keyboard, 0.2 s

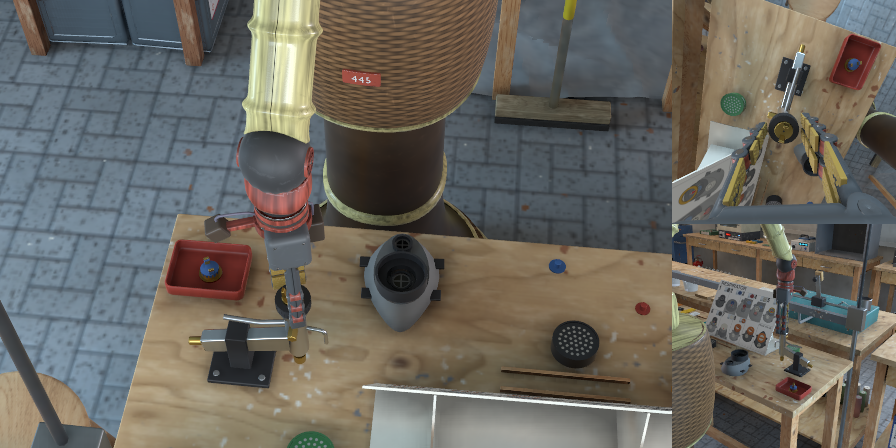R -102 1219 819, 0 100 0, -20 0 98, 55. Camera 1405, -3 79 61, 100 4 0

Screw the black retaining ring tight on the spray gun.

> q22 x19
